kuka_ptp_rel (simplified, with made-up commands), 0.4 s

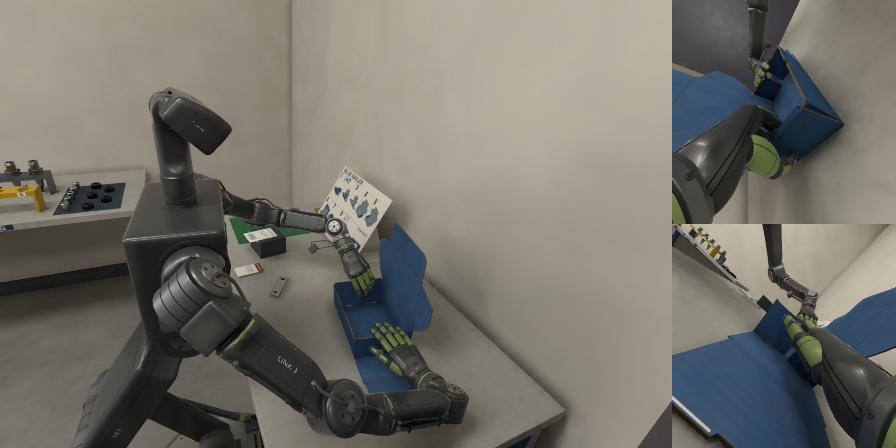R joints 45 26 -46 40 125 -89 -114, 485 -134 799, -5 64 -77, -20 75 63, 29, tips 56 104 74, 27 142 97, 4 153 101, -18 145 97, -39 123 85. L joints 43 44 -53 91 93 -53 -76, 505 133 846, 35 -17 -92, 7 99 -15, 29, tips 15 -26 124, 21 -69 125, 4 -70 125, -12 -66 122, -27 -68 110. Torso joints 430. Base. Camera 96 -727 1569, 30 84 -45, 95 -31 5

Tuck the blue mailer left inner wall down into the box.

R: PTP_REL {A1 0.02, A2 -0.07, A3 -0.01, A4 -0.16, A5 -0.02, A6 -0.04, A7 -0.10}
R: GRIP(27.8)
R: SET_index({index_x 0.1, index_y 0.5, index_z 1.0})
R: SET_little({little_x -1.2, little_y -0.1, little_z -0.4})
L: PTP_REL {A1 -2.91, A2 1.90, A3 0.36, A4 2.33, A5 -1.34, A6 6.07, A7 -3.23}
L: GRIP(13.8)
L: SET_thumb({thumb_x 0.1, thumb_y -7.3, thumb_z -1.3})
L: SET_index({index_x -0.2, index_y 6.9, index_z -0.7})
L: SET_middle({middle_x 0.0, middle_y 4.1, middle_z -0.6})
L: SET_ring({ring_x 0.0, ring_y 2.4, ring_z 0.1})
L: SET_little({little_x 0.0, little_y 2.6, little_z 0.0})
